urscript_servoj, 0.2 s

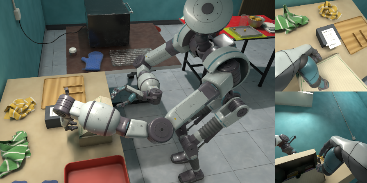R joints 71 32 -83 128 -54 -94 127, 634 24 110, 88 35 -33, 48 -62 63, 35, tips 22 30 153, 30 85 155, 6 85 154. L joints 98 27 -49 62 79 -98 36, 848 139 97, -66 -36 -66, -74 14 66, 87, tips 22 -4 153, 30 -111 155, 6 -112 154. Torso joints 363. Base. Camera 803 1108 1047, -21 -76 -62, -97 22 5
servoj([1.2464, 0.5643, -1.4510, 2.2338, -0.9427, -1.6387, 2.2159]) # right
rq_move(181) # right
set_thumb([0.022, 0.030, 0.153]) # right
set_index([0.030, 0.085, 0.155]) # right
set_middle([0.006, 0.085, 0.154]) # right
servoj([1.7117, 0.4665, -0.8589, 1.0892, 1.3769, -1.7168, 0.6208]) # left
rq_move(69) # left
set_thumb([0.022, -0.004, 0.153]) # left
set_index([0.030, -0.111, 0.155]) # left
set_middle([0.006, -0.112, 0.154]) # left
set_torso([0.363])
set_base([0.000, 0.000, 0.0000])

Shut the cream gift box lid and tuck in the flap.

servoj([1.2858, 0.5545, -1.5042, 2.2152, -1.0086, -1.6347, 2.0919]) # right
servoj([1.7100, 0.4688, -0.8581, 1.0954, 1.3753, -1.7134, 0.6238]) # left
rq_move(72) # left
set_thumb([0.022, -0.006, 0.153]) # left
set_index([0.030, -0.112, 0.155]) # left
set_middle([0.006, -0.111, 0.154]) # left
